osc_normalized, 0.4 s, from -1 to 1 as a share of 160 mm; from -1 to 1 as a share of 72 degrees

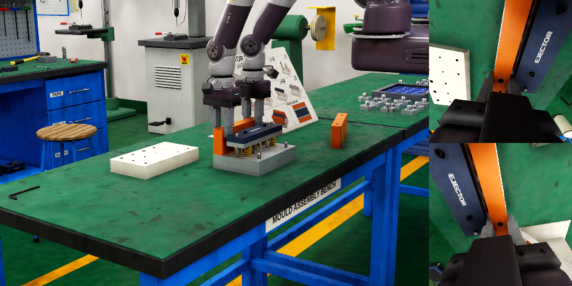R 513 -5 101, 0 0 -100, 100 -1 0, 30. L 515 147 102, 0 0 -100, -100 1 0, 30. Base. Camera -441 1491 487, 57 -78 -25, -81 -59 -2

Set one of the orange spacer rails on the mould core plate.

[-0.001, -0.002, 0.010, 0.005, 0.000, -0.002, 0.04, -0.001, -0.002, 0.017, -0.001, 0.002, 0.000, 0.04, 0.000, 0.000, 0.000]
